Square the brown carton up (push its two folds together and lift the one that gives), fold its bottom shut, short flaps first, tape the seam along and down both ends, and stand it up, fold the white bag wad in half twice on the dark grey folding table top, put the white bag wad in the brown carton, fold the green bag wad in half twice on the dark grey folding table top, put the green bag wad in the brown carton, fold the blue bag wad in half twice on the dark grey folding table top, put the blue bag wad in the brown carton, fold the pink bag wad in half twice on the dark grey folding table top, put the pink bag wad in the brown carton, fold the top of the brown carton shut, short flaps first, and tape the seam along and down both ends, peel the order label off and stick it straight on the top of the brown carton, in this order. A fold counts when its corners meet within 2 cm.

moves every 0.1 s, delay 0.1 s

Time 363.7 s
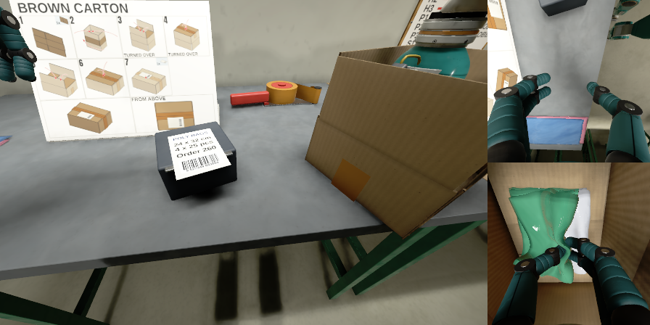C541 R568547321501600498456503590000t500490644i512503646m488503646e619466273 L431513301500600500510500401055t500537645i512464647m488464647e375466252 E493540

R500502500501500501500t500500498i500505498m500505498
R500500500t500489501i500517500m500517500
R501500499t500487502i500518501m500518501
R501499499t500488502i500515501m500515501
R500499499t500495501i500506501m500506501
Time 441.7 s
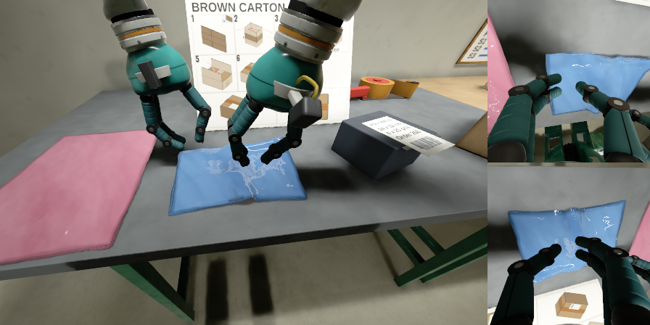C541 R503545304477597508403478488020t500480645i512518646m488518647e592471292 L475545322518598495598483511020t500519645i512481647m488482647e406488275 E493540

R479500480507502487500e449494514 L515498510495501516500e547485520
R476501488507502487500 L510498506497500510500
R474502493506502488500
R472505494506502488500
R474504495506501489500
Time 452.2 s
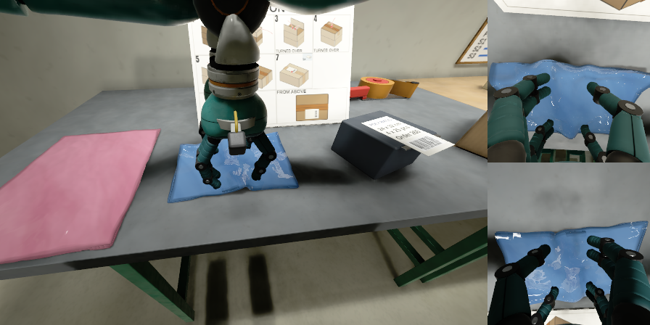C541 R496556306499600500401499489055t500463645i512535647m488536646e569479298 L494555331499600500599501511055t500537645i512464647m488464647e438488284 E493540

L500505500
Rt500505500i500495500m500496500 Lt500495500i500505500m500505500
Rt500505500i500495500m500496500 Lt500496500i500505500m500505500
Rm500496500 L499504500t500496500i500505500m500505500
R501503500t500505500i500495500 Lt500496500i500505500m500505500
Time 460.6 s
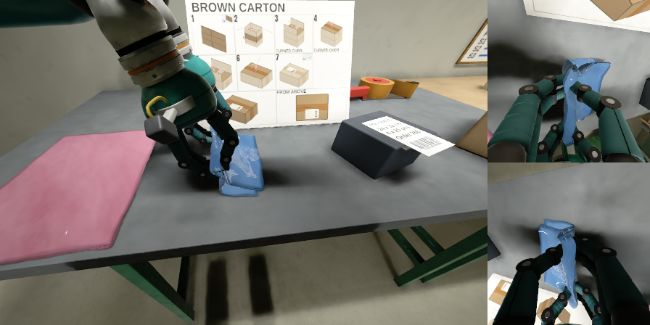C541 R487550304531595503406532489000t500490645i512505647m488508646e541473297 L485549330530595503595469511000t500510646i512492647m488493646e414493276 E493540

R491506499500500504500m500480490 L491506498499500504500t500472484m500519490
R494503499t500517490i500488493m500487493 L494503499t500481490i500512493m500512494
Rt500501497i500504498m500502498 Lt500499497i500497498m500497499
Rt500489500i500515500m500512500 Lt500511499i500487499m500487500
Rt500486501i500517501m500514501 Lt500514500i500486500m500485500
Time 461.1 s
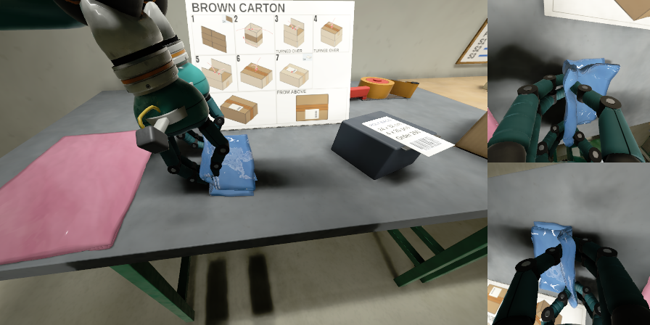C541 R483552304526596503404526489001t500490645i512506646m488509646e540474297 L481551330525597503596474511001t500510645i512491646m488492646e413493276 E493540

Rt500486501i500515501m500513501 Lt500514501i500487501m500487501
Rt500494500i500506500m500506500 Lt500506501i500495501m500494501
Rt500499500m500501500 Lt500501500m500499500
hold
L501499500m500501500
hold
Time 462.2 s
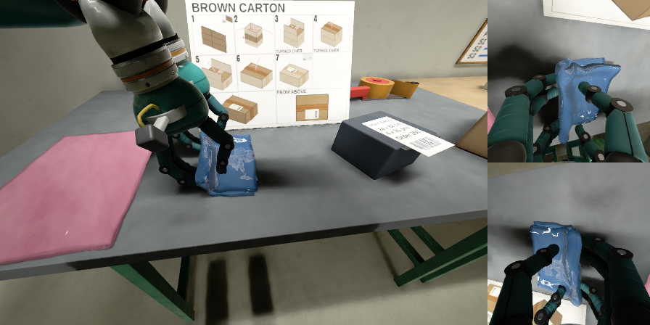C541 R483552304526596503404526489028t500477645i512522646m488522646e540473297 L481551330526597503596474511028t500524645i512478647m488478647e413492276 E493540

R497477498i500505500 L496475501t500505500i500495500
R497473498 L494471501
R497476498 L491471501500501500500
R498484499 L480470499500505501500
R499491500 L468468497501509501500
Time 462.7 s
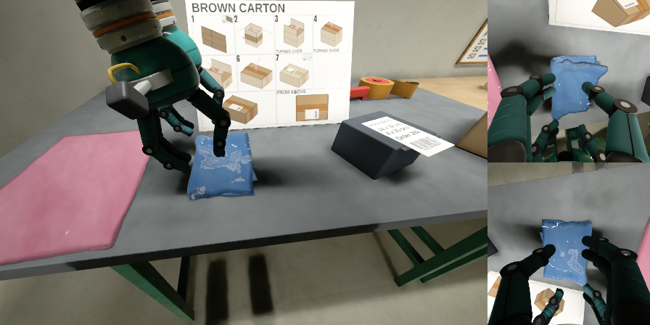C541 R482543303526597503404526489040t500471645i512528646m488528647e540468297 L479541330525597503596474510039t500529645i512472647m488472647e410487277 E493540

R500496500 L462468496501511501500
R501498500 L461469496501512502500
R501498500 L462469495501512502500e477478490
R501499501500500501500 L463471494500512502500t500504500i500496500m500496500
R499499507499500503500 L468477492500513502500t500508500i500492500m500492500
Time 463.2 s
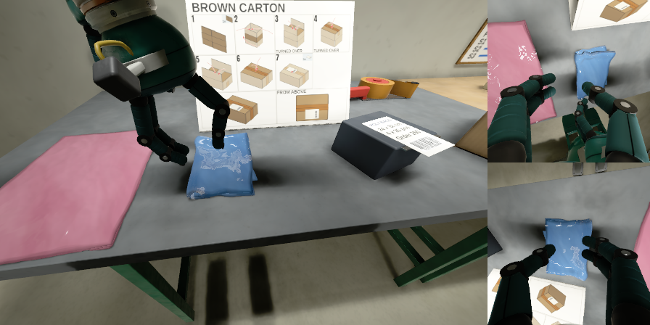C541 R482539303526596503404526489040t500471645i512528646m488528647e541466297 L459522328523597501597477490040t500529645i512472647m488472647e397477272 E493540

R497500513499500504500 L474485489501514502500
R495500515499500505500 L482491489502516502500
R495500515499500506500 L488495490501517502500
R496500516500500506500 L490497490501517503500
R496500516500500506500 L491498489502517503500
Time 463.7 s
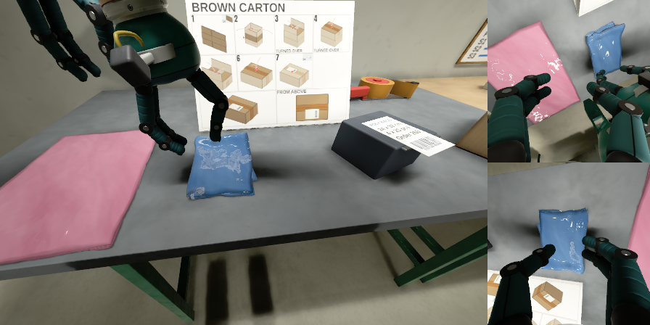C541 R480538309518598502402519489040t500471645i512528646m488528647e543467298 L447514323519598498591481463055t500537645i512465647m488465647e389472268 E493540

R495499515499500506500 L491499488502517503500
R495500514499500505500 L491499488501517503500
R497500509500500503500 L491499488501517502500
L491499487502518502500
L491499487502518502500
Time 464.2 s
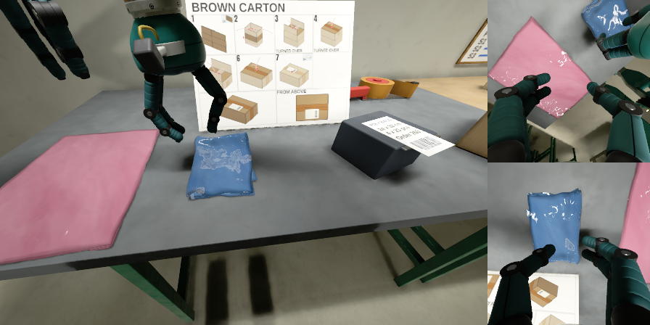C541 R478538317509600501401510489040t500471645i512528646m488528647e545468298 L441513317513599496575488435055t500537645i512464647m488464647e385470264 E493540

L491499487502517503500
L491499487501517503500
L492499487501517502500
L492499487502517502500
L491499487502517503500
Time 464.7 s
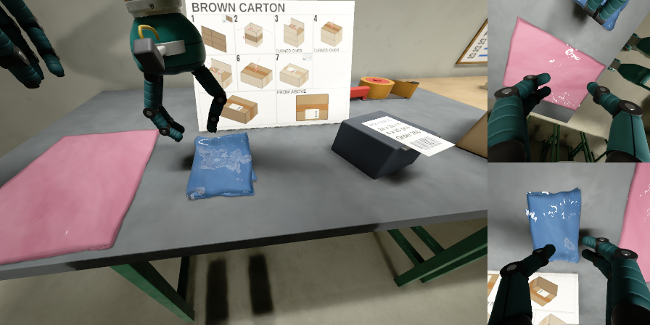C541 R478538317509600501401509489040t500471645i512528646m488528647e545468298 L436513309507600497550493414055t500537645i512464647m488464647e381469259 E493540

L491499487501517503500
L491500486501517502500
L491499486502517502500
L492499488502516502500
L495500493501510502500
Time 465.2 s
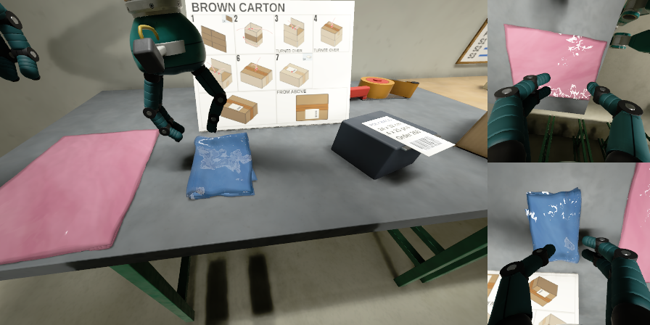C541 R478538317509600501401509489040t500471645i512528646m488528647e545468298 L431512302502600499520499402055t500537645i512464647m488464647e376468253 E493540

L498500498500504501500
L500500500
hold
R502501499500500502500t500504500i500496500m500496500e505497501 L504502499500500499500
R515503495499500509500t500512500i500488500m500488500 L520510495500500494500
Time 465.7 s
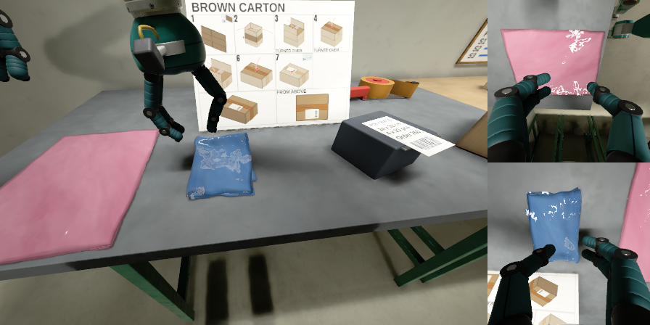C541 R478538317509600501401509489040t500471645i512528646m488528647e545468298 L430512300500600500511500401055t500537645i512464647m488464647e375467252 E493540

R530505490498500516500m500488500 L538518491499500488500e503514504
R538507487497500519500t500502500i500498500m500498500 L548523490499500485500e504519505
R537507487497500520500t500510496i500492497m500492497 L549523490500501484500
R532508488497500519500t500502500i500499500m500498500 L547523489500501484500
R528509489498500517500t500511497i500491498m500491498 L546524489500501485500
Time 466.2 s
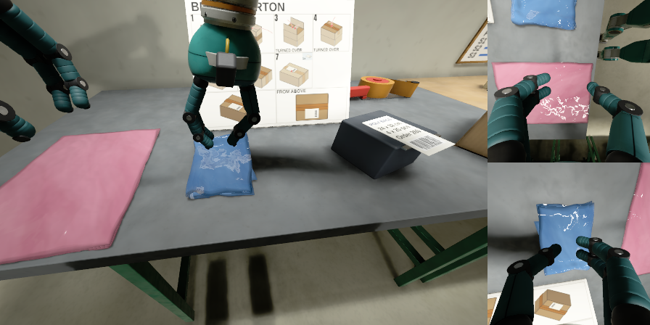C541 R491541311482598498402482489020t500481645i512518646m488518646e575472298 L449521296520598499510497401055t500537645i512464647m488464647e377475254 E493540

R520509492498500511500t500516493i500487495m500487495 L547524489500501485500
R511510495499500506500t500499500i500500501m500499500 L547524489500500484500
R505510497499500503500t500504499i500496499m500496499 L545524490500500484500
R505511497499500503500t500490506i500506504m500507504 L541525492500501485500
R505511497500500503500t500493504i500504502 L532523495500501489500
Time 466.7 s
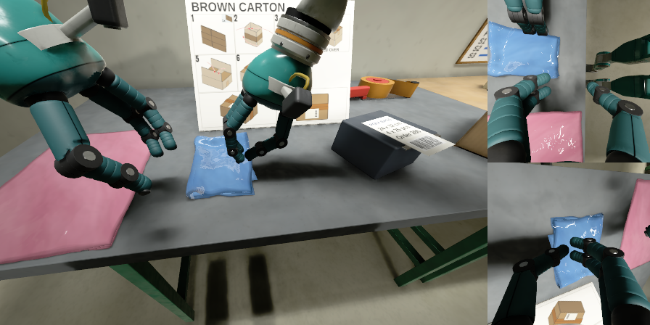C541 R500546307463593496408463490002t500491642i512510645m488509644e594479291 L475534289547588498507493400055t500537645i512464647m488464647e383492255 E493540

R505511497500500503500t500493503 L523521498500500492500
L516519500500500493500
L512519501500500493500
R500500500m500501500 L507512501
hold
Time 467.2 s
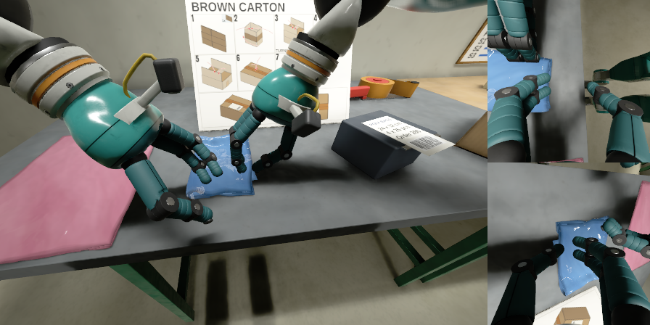C541 R502549306460591496409459490012t500484646i512514646m488514647e597481288 L488545288561579496505492400055t500537645i512464647m488464647e388505253 E493540

hold
hold
R500508500 L502509502
R500516499 L505516504
R500516499 L504515504
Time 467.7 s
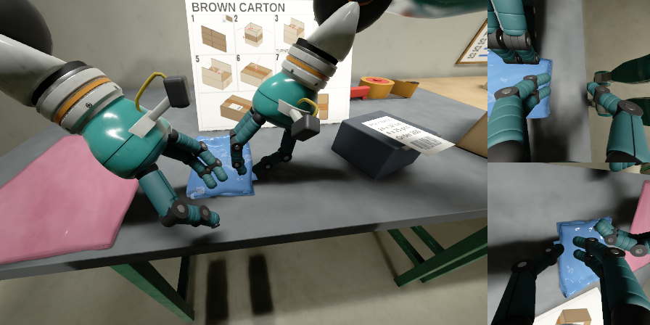C541 R502552306460591496409459490013t500484646i512514646m488515647e597482288 L489549289562578496505492400055t500537645i512464647m488464647e389506252 E493540

R500510500 L501509502
R500505500 L499508500
L500507499
R500503500 L500505500
hold
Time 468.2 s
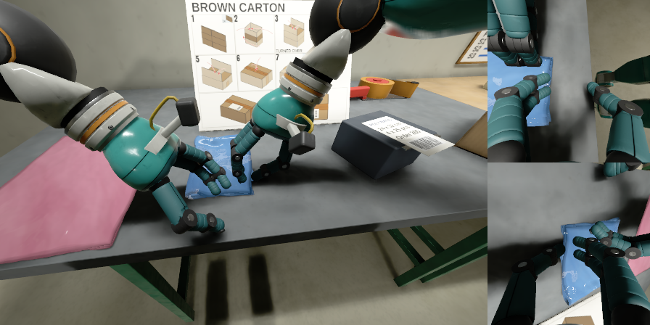C541 R502555306460591496409459490011t500486645i512514646m488515647e596485288 L490553290562578497505492400055t500537645i512464647m488465646e391509252 E493540

Rt500497502
Rt500496502
Rt500495502 Lm500498501
Rt500494502
hold
Rt500493502
Lm500498501
R501502497t500493503
R502502494t500492503e501497500
R502503493 Lm500497501
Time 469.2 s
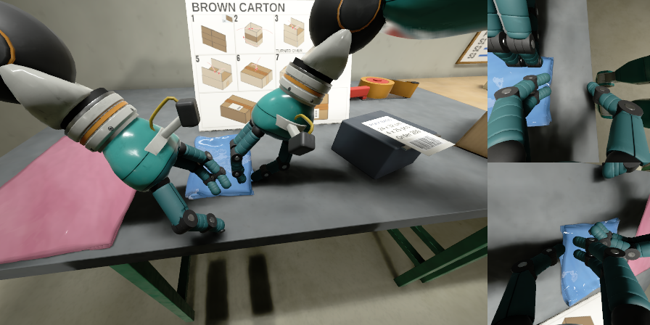C541 R502555305459591496409459490011t500486645i512514646m488515647e596485288 L490553290562578498505493400055t500537645i512464647m488465646e390509252 E493540

R502503493
R502503492t500492503
R502503492
R502503493
R502504493 Lm500497501
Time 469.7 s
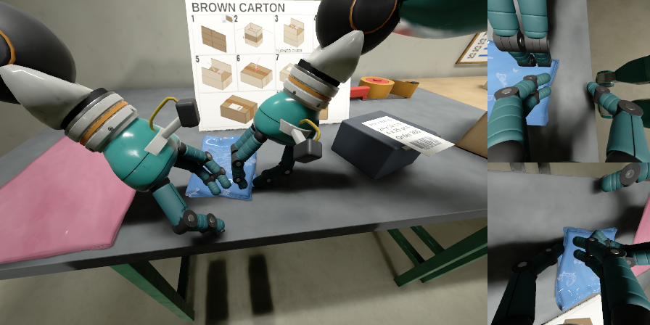C541 R502555302459591496409459490012t500485646i512514646m488515647e597484288 L490553290562578498505493400055t500537645i512464647m488465646e390509252 E493540

R502504492
R502504492 Lm500496501
R502504492
R502504493t500492502
R502504495
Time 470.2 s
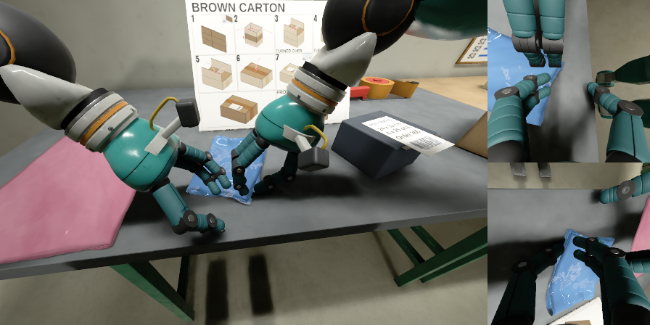C541 R503555299459591496409459490012t500485646i512514646m488515647e598484287 L490553290562578497505493400055t500537645i512464647m488464646e390509252 E493540

Lm500496502
hold
L499504500
hold
Lm500496501
L499502500t500504500i500496500m500492500
L498493500t500512500i500487500m500482500
L496482501t500520500i500480500m500471498
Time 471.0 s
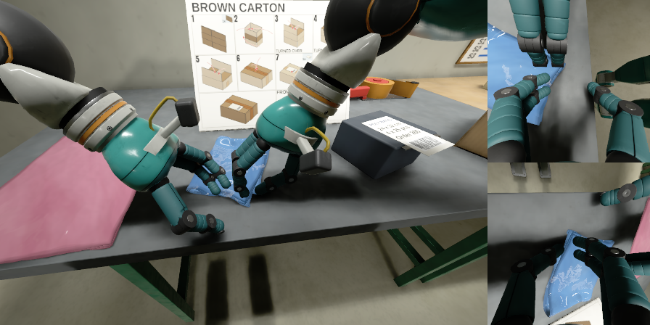C541 R503555298459591496409459490013t500484645i512514646m488515647e599484287 L490552290562578497505493400059t500539645i512462647m488462647e390509252 E493540

L495478506500502502500t500516500m500478498
L495483512501504504500m500493499
L494490520503506506500m500503500
L494495525504507508500m500506501
L494496526504508509500
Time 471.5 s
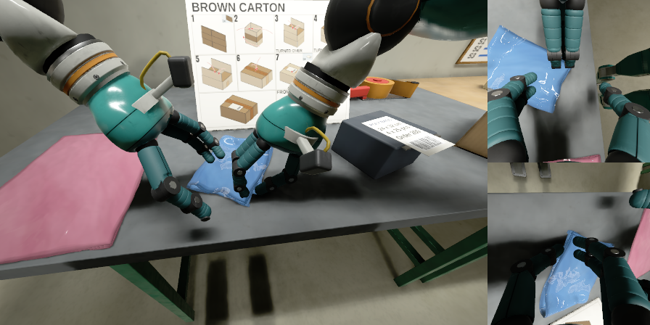C541 R503555298459591496409459490013t500484645i512514646m488515647e599484287 L487544296556583496499496400096t500557645i512444647m488441646e391503257 E493540

L494496527504508510500m500502500
L493497527504508510500
L493498526504508509500
Rt500493503 L494499525504508509500
L496501522504507509500
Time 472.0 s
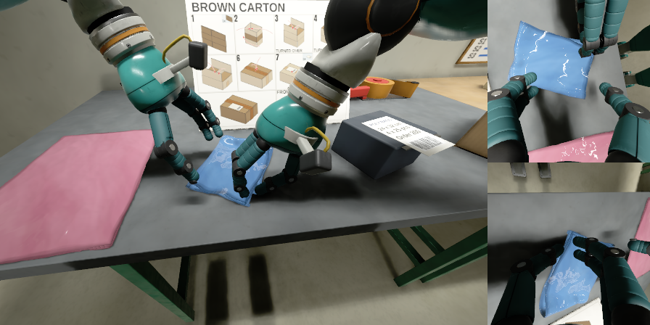C541 R503555298459591496409459490013t500484645i512514646m488515647e599484287 L483543310540591495484502401095t500557645i512444647m488444646e399495268 E493540

L499503515503504506500
L500505507
L501507502
L502509501
Rt500493502 L503509501
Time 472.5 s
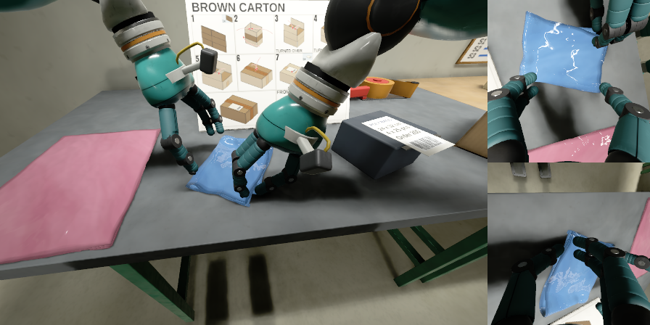C541 R503555298459591496409459490013t500484646i512514646m488515647e599484287 L483545316534594497478504402095t500557645i512444647m488444646e404493272 E493540

L503508501
L502505500
R501504499 L501502500
Rt500493502
hold
L500501500
L500508500
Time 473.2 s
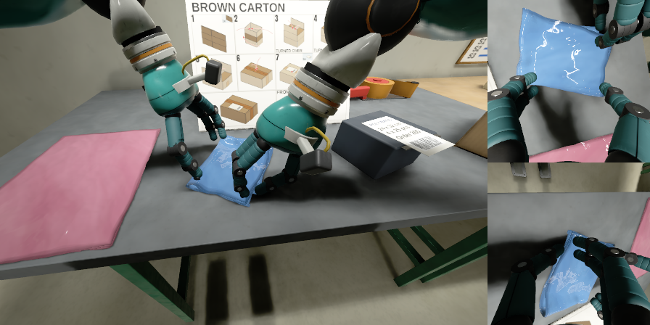C541 R503555298459591496409459490012t500485645i512514646m488515647e599484287 L484548316534594497479504402095t500557645i512444647m488444646e405495272 E493540

L500515500
L500514500
L500510500e500501500
L500507500
L500506500
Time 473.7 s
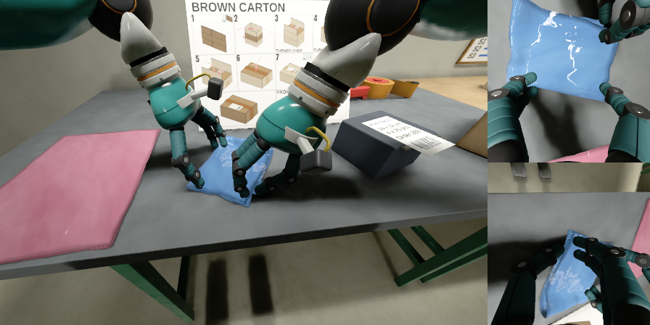C541 R503555298459591496409459490012t500485645i512514646m488515647e599484287 L484554316534594497479504402096t500557645i512444647m488444646e406497271 E493540

L500505500
Rt500494502
hold
hold
L500493500
L501485499500501500500
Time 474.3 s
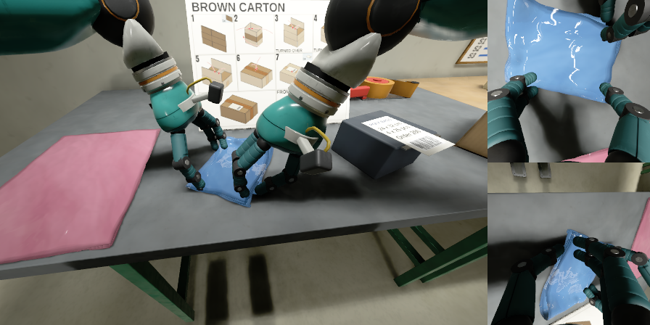C541 R503555298459591496409459490012t500485645i512514646m488515647e599484287 L484555316534594496479504402096t500557645i512444647m488444646e406497271 E493540

L503486499500505500500
L505494498499510500500
L505499498498512500500
L504502498498511500500
Rt500493503 L503504498
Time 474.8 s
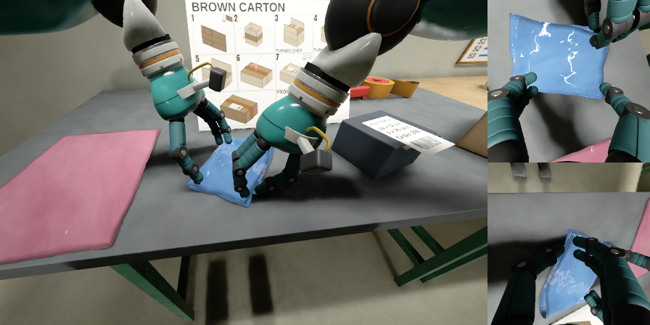C541 R503555298459591496409459490012t500485645i512514646m488515647e599484287 L485550315533594491467503406096t500557645i512444647m488444646e408494274 E493540

L502506499500502500500
L501508499
L501509500
L500509500
L500509500
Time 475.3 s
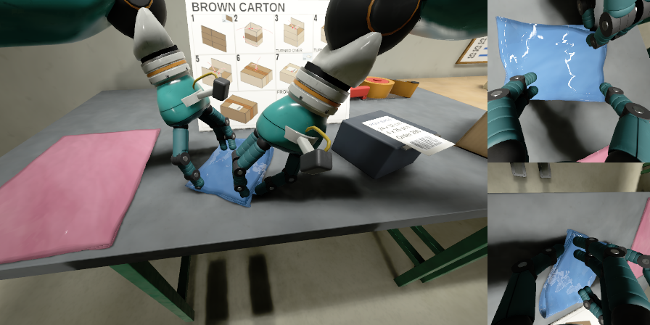C541 R503555298459591496409459490012t500485645i512514646m488515647e599484287 L486553314532594489461502408096t500557645i512444647m488444646e410496274 E493540

hold
Lm500500501
Rt500494502 L499506500498500501500
hold
hold
R500504497
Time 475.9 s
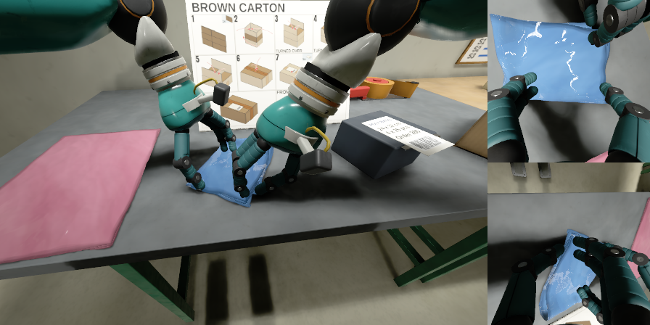C541 R503555298459591496409459490012t500485645i512514646m488515647e599484287 L486554315533594490461504408096t500557645i512444647m488444646e410497273 E493540

R499504494t500493502 Lm500501502
R498504493
R499504493
R499504493
R499504492
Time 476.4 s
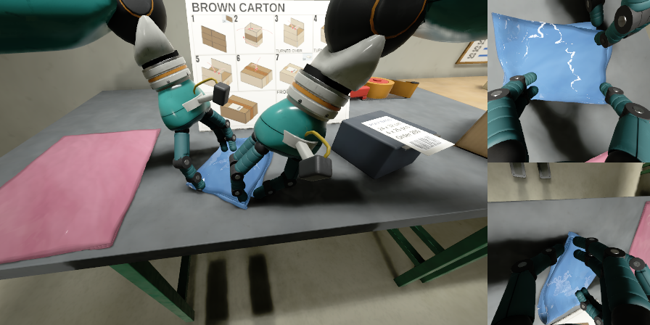C541 R502555296459591497409459490012t500485645i512514646m488515647e599485287 L487554315533594491461505408096t500557645i512444647m488444647e409497273 E493540

R499504492t500493502 L499506499
R499504492
R499504491 Lm500500501
R499504491
R499503495
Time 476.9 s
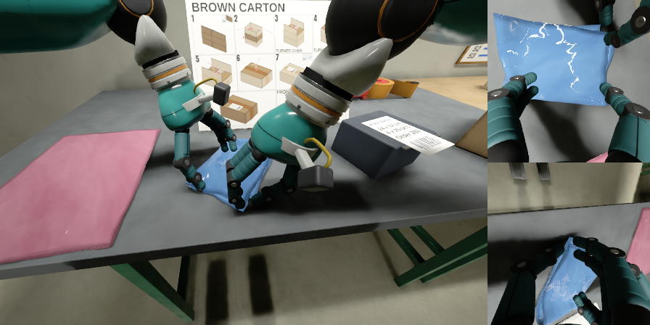C541 R501555292459591497409459490012t500485645i512514646m488515647e598486287 L487554315533594491461505408096t500557645i512444647m488444647e409497273 E493540

Rt500494502
hold
R500504499
hold
Rt500495502
R500503499
R501497499 L499506500498499501500m500501500
R502491499 L499506500499499501500
R503486502t500498501 L498506499499499500500
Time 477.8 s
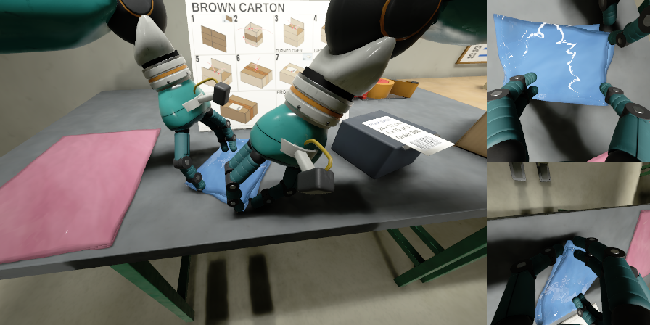C541 R501554291460591496409459490015t500482646i512514646m488515647e598486287 L487554315533594491461505408096t500557645i512444647m488444647e409497273 E493540

R506486503t500503499 L498505499499499500500
R516488509t500504499
R526490516t500504499
R531491521
R531493522 L499505499499498501500
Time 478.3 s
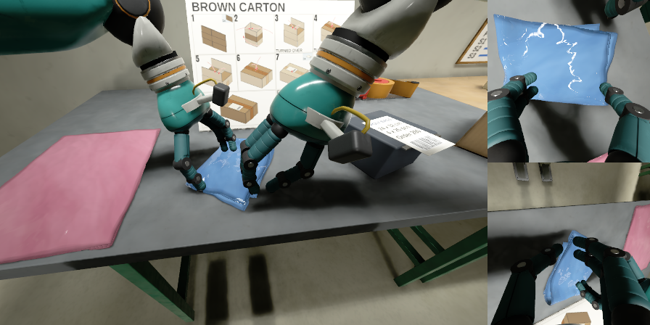C541 R508548295460591496409459490014t500483646i512514646m488515647e604479284 L487554315534594492462506408096t500557645i512444647m488444646e409497273 E493540

R530494523 L502505498499494500500
R528496524t500497500i500504500m500504500 L505505496499491500500
R522498525t500488500i500512500m500512500 L506505495499489500500
R516500526t500487500i500513500m500513500e501495499 L507505495499488501500
R512502528e497497503 L507505494499488500500
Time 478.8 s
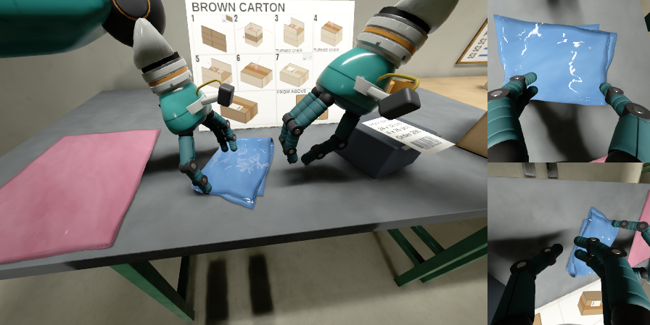C541 R523544307459591496409459490021t500480646i512518646m488518647e613474278 L488554314534594496473506404096t500557645i512444647m488443646e408498272 E493540

R510503530 L508505494499489500500t500500501
R509505530 L507505495499488500500
R509503531 L508505494500488500500m500503501
R509503530 L508505494500488500500
R509502528500500500500 L508505494499489500500m500503501
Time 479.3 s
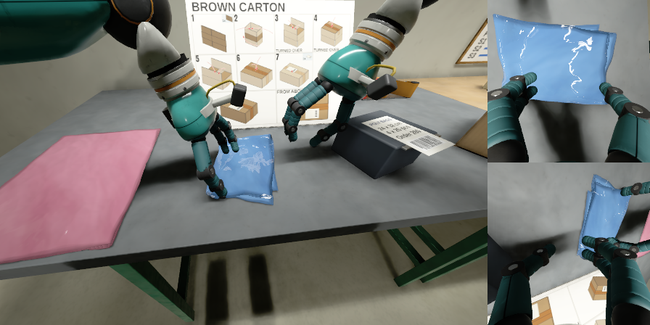C541 R529546323460591496409459490040t500471646i512528647m488528647e611475281 L492554311534594503494506400096t500557646i512444647m488443646e408500271 E493540

R505502518 L508505495500489500500m500503501
L507505495500489500500m500504501e503503499
R502501501t500498499 L505505496500493500500
L503505498500497500500
Lt500500499
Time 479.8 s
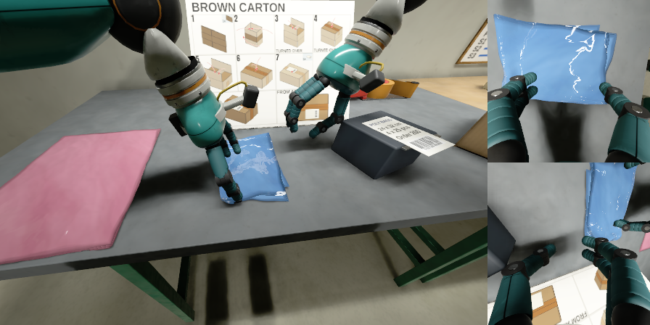C541 R531547331459591496409459490039t500471646i512528647m488528647e608476282 L496554309533594509511506401096t500557646i512444647m488443647e409501271 E493540

Rt500499500 L500505499m500504500
hold
hold
R504501490t500503500i500496500m500495500 L500497499498500500500
R506501480t500504500i500495500 L500490499496500500500m500504501
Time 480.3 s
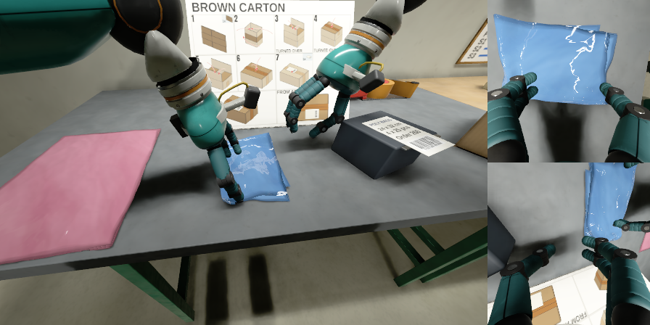C541 R531547331460591496409459490039t500471645i512528647m488528647e608476282 L496555309533594509512506401096t500557645i512444647m488443646e410502271 E493540

R508502473t500500501i500499500m500499500 L501485501496501499500m500504501
R510502471t500506499i500494499m500494499 L501484502497501499500t500496501i500504500m500505500
R511503472t500499500i500499500m500499500 L503485505t500488501i500511500m500511500
R512503473m500499500e516492486 L504488509i500512500m500511500
R512504473t500493501e516491486 L506490511t500491500i500512500m500511500
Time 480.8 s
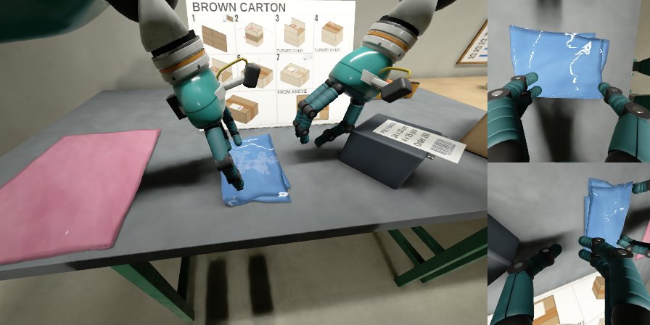C541 R533546321460591496409459488025t500481645i512523646m488523647e615474277 L496548310534594504511500401090t500555645i512446647m488449647e411498273 E493540

R512504474t500492501 L506491512t500495500i500512500m500511500
R510504482t500491501 L507494512t500496500i500511500m500505500
Rt500491501 L507495512t500494500i500505500m500505500
R507503496t500491501 L507497512t500492500i500504500m500503500
Rt500492501 L507499512t500497499i500503499m500504499
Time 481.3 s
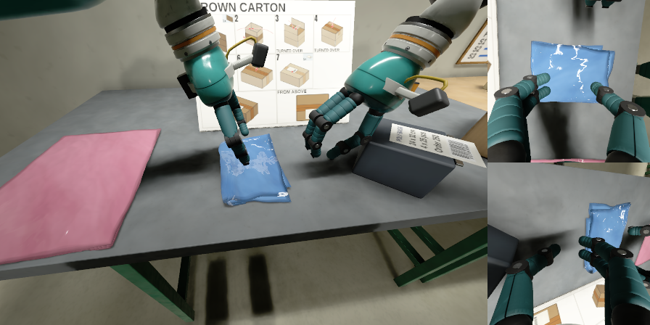C541 R535546311460592495409460488028t500478645i512523646m488523647e619472273 L499543317534594504511500401060t500542646i512465647m488464647e416495276 E493540

L507500513t500489498i500511498m500511498
Rt500493500 L507500513t500498500i500501500m500502500
L507500513t500489498i500507499m500507499
L507500513t500501501i500496501m500495501
L508500513
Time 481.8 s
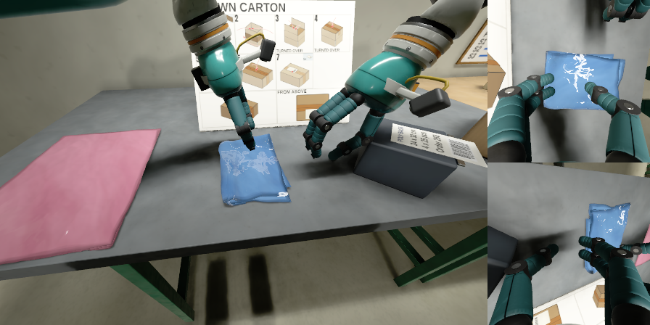C541 R535546311460592495409460489030t500475646i512523646m488523647e619472273 L503543324534594504511500401044t500532645i512470646m488471646e422494279 E493540

L508501513
L508501513m500498500
L507500513
Rt500495500 L505500508
hold
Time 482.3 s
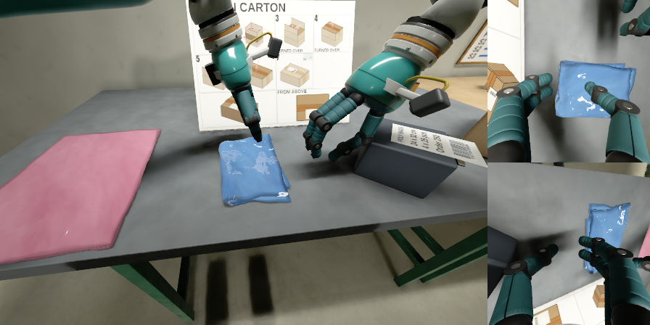C541 R535546311460592496409460489030t500475646i512523646m488523647e619472273 L506543330534594504511500401049t500534646i512467647m488467647e429492281 E493540

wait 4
Rt500495500 L502500499
hold
hold
Rt500495500
hold
R506502498t500491499i500504500m500505500
R501499499t500481499i500513500m500513500
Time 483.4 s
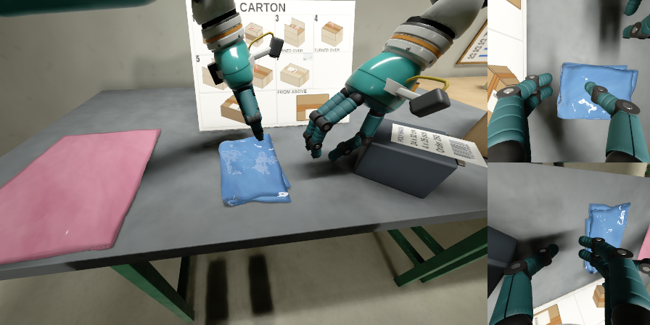C541 R535546311460592495409460489030t500476645i512523646m488523647e619472273 L507543331534594504511500401049t500534646i512467647m488467647e430492281 E493540

R496494500t500469498i500520500m500520500
R493490502t500461496i500525500m500525500 L501500500
R491488501t500459493i500527500m500527500
R490487501500498500500t500475498i500528499m500528499
R493484502501496498500t500489502i500520500m500520500
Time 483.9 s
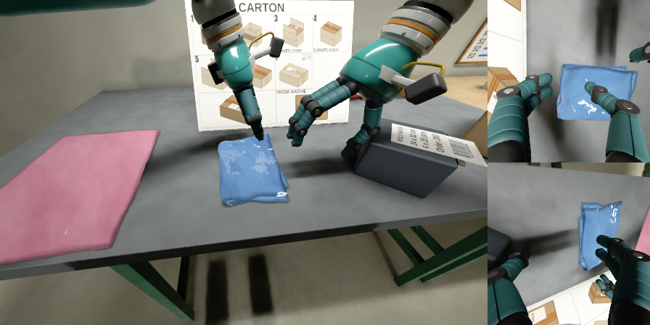C541 R531542311460591495409460490108t500429641i512554647m488555647e617471275 L507543332534594504511500401049t500534646i512467647m488467647e430492281 E493540

R498480502502494497500t500500505m500512500
R502477500502492497500i500508500m500507500
R505477500502491496500
R507479501502491496500
R509483501503490496500
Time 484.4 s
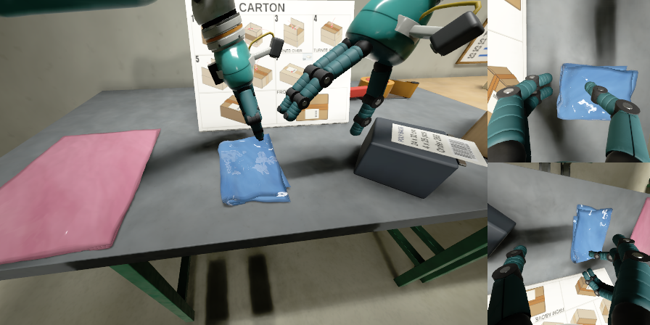C541 R532531312466594494409466476126t500425646i512574647m488573647e616466277 L507543331534594504511500401049t500534646i512467647m488467647e430492281 E493540

R513486502503490495500
R517490502503489494500
R520493502503489495500
R522497502503488495500
R524498502503488494500e505491494
